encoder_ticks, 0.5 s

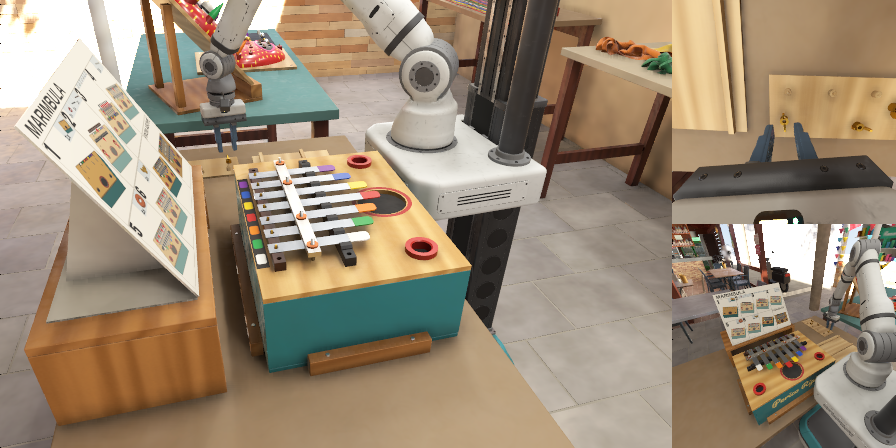R joints 37 44 105 0 31 -130, 481 -315 55, 0 0 -100, 100 7 0, 28. Torso joints 485. Base. Camera 593 983 609, -27 -80 -53, -95 31 1
2465,2548,3247,2045,2400,564,28,485,0,0,2048

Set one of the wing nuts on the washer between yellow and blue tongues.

2465,2568,3244,2044,2381,565,28,485,0,0,2048
